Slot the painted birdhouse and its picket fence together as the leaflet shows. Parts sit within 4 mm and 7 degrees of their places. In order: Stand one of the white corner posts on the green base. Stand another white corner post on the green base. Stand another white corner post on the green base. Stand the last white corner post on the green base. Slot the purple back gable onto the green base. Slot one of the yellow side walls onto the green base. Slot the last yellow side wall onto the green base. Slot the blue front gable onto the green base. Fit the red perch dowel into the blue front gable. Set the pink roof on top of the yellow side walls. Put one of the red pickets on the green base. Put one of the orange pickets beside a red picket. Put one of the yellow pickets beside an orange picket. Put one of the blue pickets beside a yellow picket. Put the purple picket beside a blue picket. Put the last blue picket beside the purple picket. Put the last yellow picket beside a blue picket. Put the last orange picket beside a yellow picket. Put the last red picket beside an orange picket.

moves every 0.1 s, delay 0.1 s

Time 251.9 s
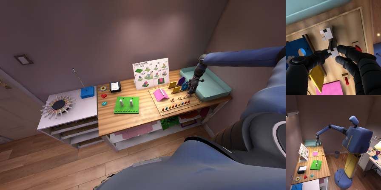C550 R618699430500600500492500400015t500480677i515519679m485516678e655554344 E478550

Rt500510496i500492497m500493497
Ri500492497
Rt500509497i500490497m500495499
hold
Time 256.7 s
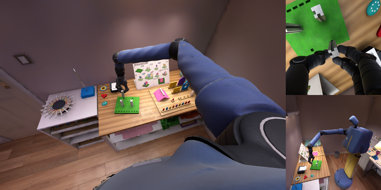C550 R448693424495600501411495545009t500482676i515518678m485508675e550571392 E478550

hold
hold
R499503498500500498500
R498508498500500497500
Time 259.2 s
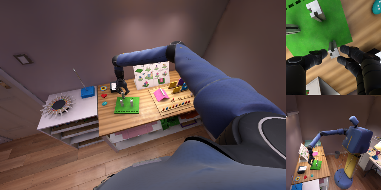C550 R447699423497600500411497545028t500473676i515525678m485522677e546574392 E478550

Rm500502501
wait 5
R499499499
hold
hold
hold
R500486498
R502474498
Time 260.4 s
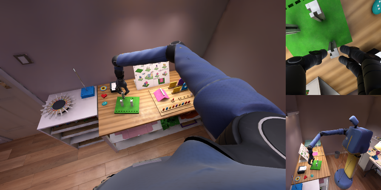C550 R447699423497600500411497545030t500473676i515526678m485525678e546575392 E478550

R511467500e513482503
R525467500e524480503
R542473502499498500500e539483501
R556482503499497499500e548489498
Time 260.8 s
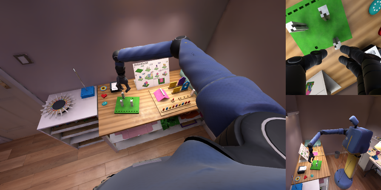C550 R453687424497600501411497545030t500473676i515526678m485525678e554567393 E478550

R561486503499497499500e552492495
R561487502499497499500e554490492
R562487503500496499500e554488490
R562487503500495499500
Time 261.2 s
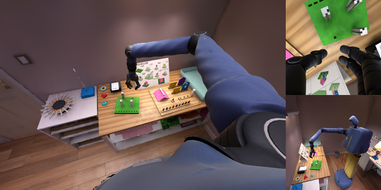C550 R478681425498600500409498541030t500473676i515526678m485525678e577561391 E478550

R561487502499496499500
R562488502499496499500
R561490503500496499500e548492481
R562492503500496499500e547491479
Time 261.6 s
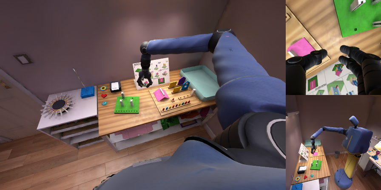C550 R505675427498600500406498534030t500473676i515526678m485525678e600557384 E478550

R562493503500496499500e546493477
R562495502499496499500e542496477
R563497503499496499500e539497477
R563499504500496499500e539499474
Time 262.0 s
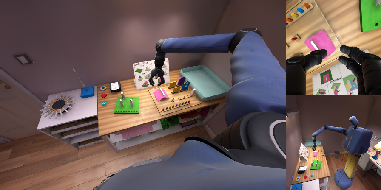C550 R532673429499600500404499528030t500473676i515526678m485525678e621553374 E478550

R562502502500496499500e537501473
R562501503500496499500e533499475
R562504503500495499500e530500475
R562506503500495499500e528502475
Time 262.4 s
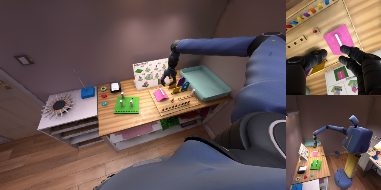C550 R559674431499600500403499522030t500473676i515526678m485525678e637553363 E478550

R563507503501496499500e526502477
R562510502501496499500e524504476
R562509503501496500500e522505478
R561508503500496499500e517501480
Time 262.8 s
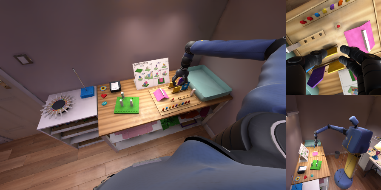C550 R587678432500600500401500515030t500473676i515526678m485525678e649553351 E478550

R561510502500496499500e514502484
R560510503501497499500e513503484
R558509502501498499500e511504486
R550509501e506503493
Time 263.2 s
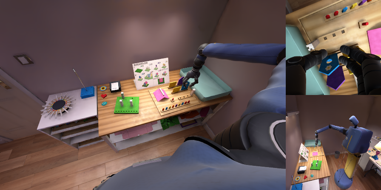C550 R614683434500600500400500510030t500473676i515526678m485525678e656554343 E478550

R535512501500499499500
R518513500
R506507500
R501501499
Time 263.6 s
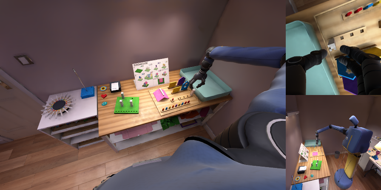C550 R630689435500600499400500508030t500473676i515526678m485525678e658555341 E478550

R499498498501500500500
hold
hold
hold
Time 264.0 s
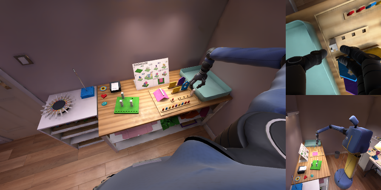C550 R631690435500600500400500508030t500473676i515526678m485525678e659556340 E478550

hold
R498498499
R498498499
hold
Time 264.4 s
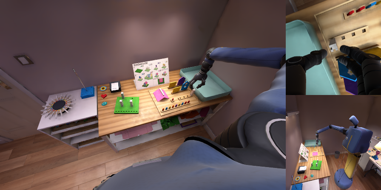C550 R630690435500600500400500508030t500473676i515526678m485525678e658556340 E478550

hold
R500504499
R500510499
R499513499
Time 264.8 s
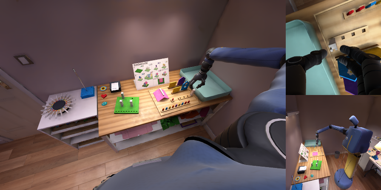C550 R630691435500600500400500508030t500473676i515526678m485525678e658556341 E478550

R499513499
R500513498
R500510498
R499505498
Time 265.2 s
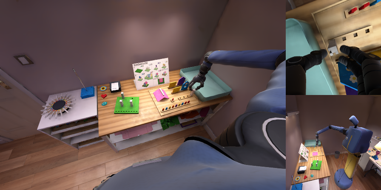C550 R631698435500600500400500508030t500473676i515526678m485525678e656558342 E478550

hold
R499498499
Rt500503500i500497500m500496500
Rt500511500i500489500m500489500
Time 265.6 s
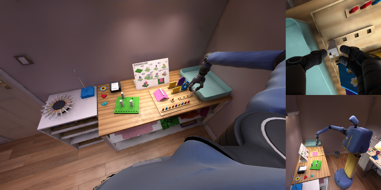C550 R631700435500600500400500508030t500473676i515526678m485525678e656559343 E478550

Rm500489500
Rt500501500i500499500m500498500
Rt500503499i500498499m500497499
Rt500507496i500494497m500495497
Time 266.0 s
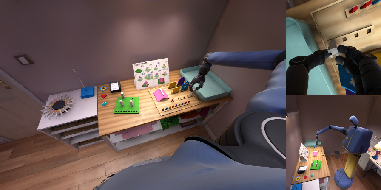C550 R630699435500600500400500508016t500479677i515520678m485517678e656559343 E478550

Rt500512496i500490497m500491497
hold
Rt500508497
Rt500508497i500489496
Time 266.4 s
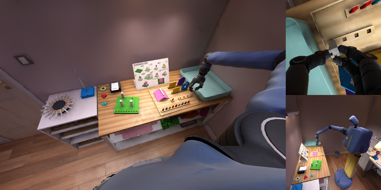C550 R630700435500600500400500508009t500484675i515520678m485509675e656559343 E478550

Ri500488496
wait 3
R500497498
hold
R500498499
hold
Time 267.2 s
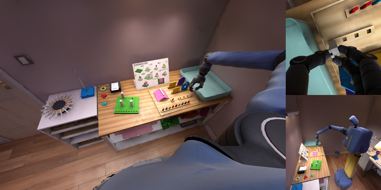C550 R631699435500600500400500508008t500484675i515520678m485508675e656559342 E478550

hold
R499486498
R497475498
R484472497500498499500
R467475495500495499500
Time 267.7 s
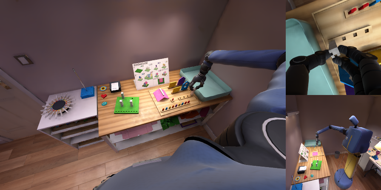C550 R630695435500600500400500508008t500484675i515520678m485508675e658557341 E478550

R451479494500488500500e491494513
R443483494499481500500
R443485494499476500500
R446487493499473501500
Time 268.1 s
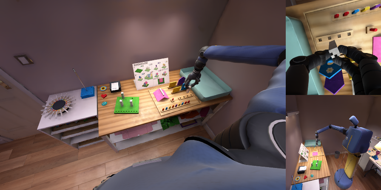C550 R612685434501600501400501491008t500484675i515520678m485508675e655554344 E478550

R449487493499471501500
R449487494499471501500e481496521
R449488494499472501500e479494522
R449488494499472500500
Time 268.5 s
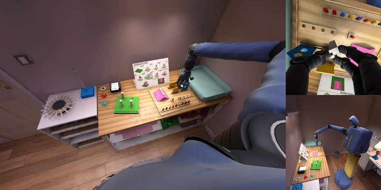C550 R589680431500600500413500451008t500484675i515520678m485508675e649552351 E478550

R448490493499472500500
R449492494500472501500
R450493494500472501500e474496523
R449494493499472500500e469495525
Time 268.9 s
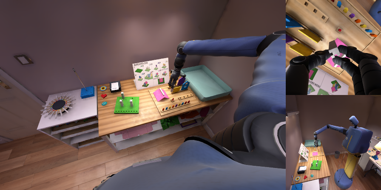C550 R567677429500600499441499419008t500484675i515520678m485508675e640550360 E478550

R448496493499472500500e467498525
R449499493499472500500e467499524
R449498495499473500500
R449500494499473500500t500507498i500487496m500499500
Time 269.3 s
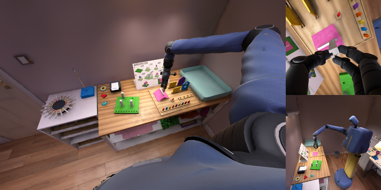C550 R545676427501600498480498402008t500484675i515520678m485508675e626548370 E478550

R449502493500472501500
R449504493500472501500
R449505494500472500500e456499521
R448506494500472500500
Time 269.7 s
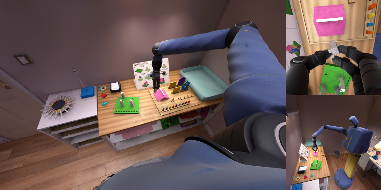C550 R523677424502600498522497403008t500483676i515519678m485508675e610548380 E478550

R448507494500472500500
R449509493500472499500
R449508494500472500500e450502516
R448508493500473500500
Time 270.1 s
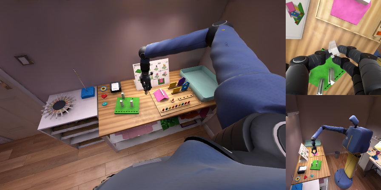C550 R501683423504600498561496421008t500483676i515519678m485508675e589550388 E478550

R445509493500475500500
R445511493501479500500
R453511495501486500500
R466512496501493500500
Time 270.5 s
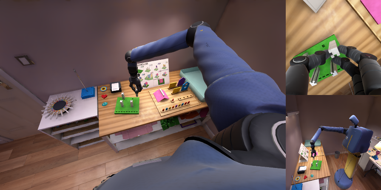C550 R478689420505600499586495449008t500483676i515519678m485508675e566552393 E478550

R481513496500497501500
R494511498e491507501
R500505499t500508497i500486495m500499500e496503501
R500500499501500500500e499504500
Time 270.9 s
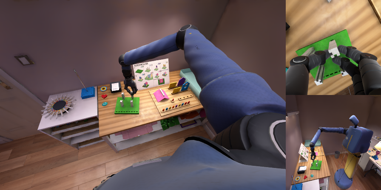C550 R469694419505600499589496455008t500483676i515519678m485507675e556554394 E478550

Re499503500
hold
hold
hold
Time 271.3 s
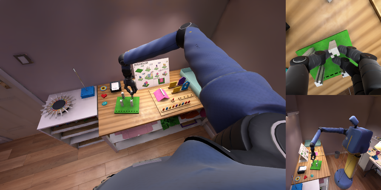C550 R468693419505600500589496455007t500483676i515519678m485507675e556553394 E478550

R501499499
hold
R500499498
hold
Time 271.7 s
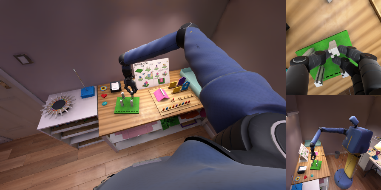C550 R469693419504600500589496455007t500483676i515519678m485507675e556554394 E478550

hold
hold
R499503500
R499506500501500501500
R500505499
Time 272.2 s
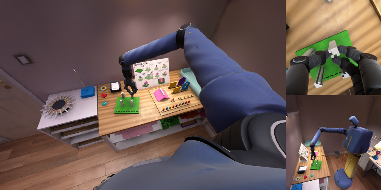C550 R468694420504600500589496455007t500483676i515519678m485507675e556554394 E478550

R500501499
R499500499
R499501499
R500501499
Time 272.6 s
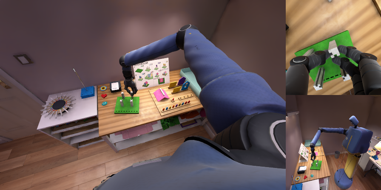C550 R468696420504600501589497455007t500483676i515519678m485507675e556555394 E478550

R500501499
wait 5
R499498498
hold
hold
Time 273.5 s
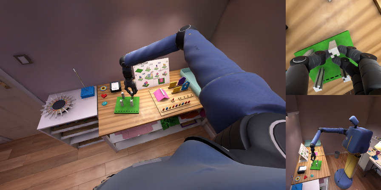C550 R468697420504600501589497455007t500483676i515519678m485507675e556556394 E478550

hold
R500503499
R500507499499500500500t500506498i500489496
R500505498t500502499i500496499
R499501498t500499500i500501500m500501500
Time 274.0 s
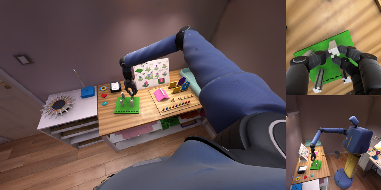C550 R468699420504600500589497455007t500483676i515519678m485507675e556557394 E478550

Rt500498500i500502500m500502500
Rt500497500i500503500m500504500
Rt500496500i500504500m500505500
Rt500492500i500507500m500514502
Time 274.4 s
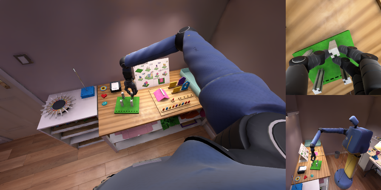C550 R468699420504600500589497455012t500481676i515522678m485508675e556558394 E478550

Ri500504500m500514503
Ri500501500m500512503
hold
hold
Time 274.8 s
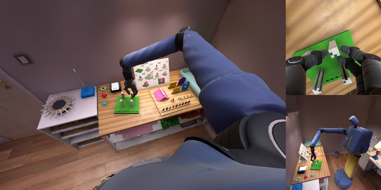C550 R468699419504600500589497455028t500473676i515527678m485522678e556558394 E478550

Rm500502500
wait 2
R500486499
R502473500t500503501i500495500m500496500
R513467504501501500500t500504501m500495500
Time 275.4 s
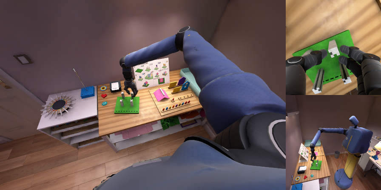C550 R468697419503600500589497455030t500473676i515526678m485525678e556557394 E478550

R527470509500503500500t500504500i500495500m500495500
R544479515500505500500i500498500m500499500
R555489520500508500500t500505498i500495499m500496499e543491494
R560495522500510500500t500502499i500498499m500498499
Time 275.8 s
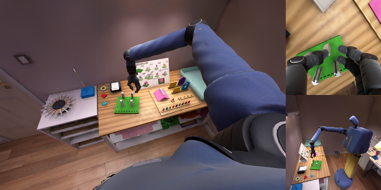C550 R480686424503600500587497451021t500477677i515520678m485521678e569549393 E478550

R560494522500510500500t500506498i500495498m500495498
R560494522500511500500t500509497i500493498m500493498
R560495521500511500500t500509497i500493498m500493498e540500488
R561494521500511500500t500496502i500504501m500503501e538499487
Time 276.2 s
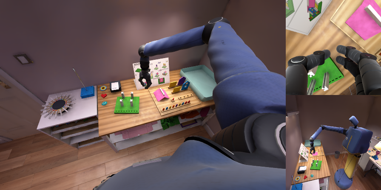C550 R506683434502600500579498438011t500483674i515516677m485516676e589547388 E478550

R560494522500511500500m500506502e536500487
R561495522500511500500i500507502e532500487
R561494522501511500500
R560494522501511500500
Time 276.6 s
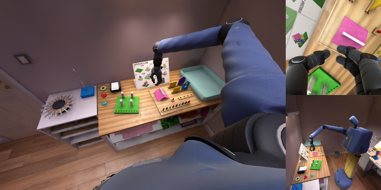C550 R533682444502600499567498426016t500480676i515519677m485519677e606546382 E478550

R560495522501511500500
R560494522501510499500
R561494521500511499500e516500492
R560494521500511500500
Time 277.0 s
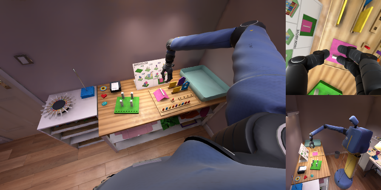C550 R559681454501600499554499416018t500479676i515519678m485519678e618547375 E478550

R560494522501511500500
R560495522501510499500
R559494522501510499500
R556494521501508500500
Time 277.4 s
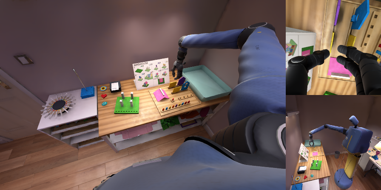C550 R586679464501600499540499408018t500479676i515519678m485520678e624548372 E478550

R551495518501506500500e495505504
R536502512501503499500
R520507507
R507506502
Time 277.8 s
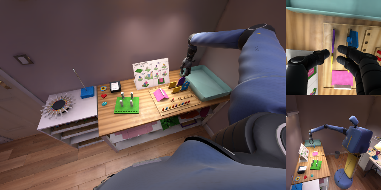C550 R607679472500600499531499405018t500479676i515519678m485520678e624549371 E478550

R501501499
hold
hold
hold
